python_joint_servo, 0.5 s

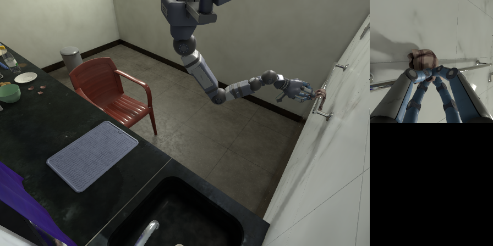R joints -68 30 101 2 -59 -46, 253 613 328, 37 87 -32, -56 48 67, 4, tips 0 -8 147, 10 0 146, 0 12 146, -12 2 147. Torso joints 409. Base. Camera 850 -266 922, -67 23 -71, 28 96 5
arm.servo_j([-1.189, 0.526, 1.755, 0.030, -1.033, -0.803])
arm.gripper.move(0.004)
arm.move_thumb(0.000, -0.008, 0.147)
arm.move_index(0.010, 0.000, 0.146)
arm.move_middle(0.000, 0.012, 0.146)
arm.move_ring(-0.012, 0.002, 0.147)
torso.move(0.409)
base.move(0.000, 0.000, 0.000)

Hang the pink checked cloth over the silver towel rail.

arm.servo_j([-1.187, 0.508, 1.745, 0.026, -1.005, -0.799])
arm.gripper.move(0.000)
arm.move_thumb(0.000, 0.007, 0.138)
arm.move_index(-0.009, 0.000, 0.134)
arm.move_middle(0.000, -0.006, 0.134)
arm.move_ring(0.012, 0.000, 0.133)
